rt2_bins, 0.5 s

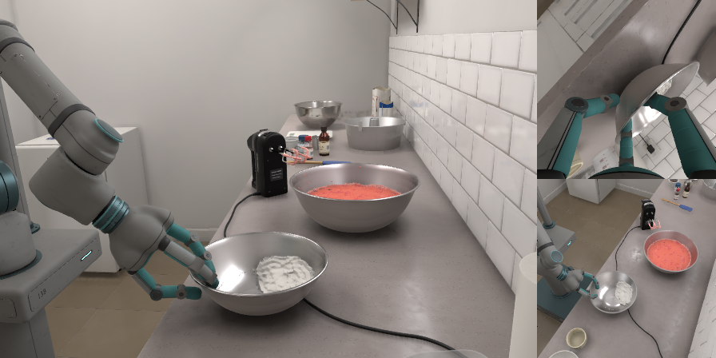R 550 -154 56, 65 24 -72, 67 27 69, 34, tips 0 -24 179, 23 13 178, -26 14 178. Camera 787 -850 451, -15 95 -28, 99 14 -5

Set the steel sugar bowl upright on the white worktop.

0 127 128 132 128 128 128 188 128 120 128 134 132 128 127 129 129
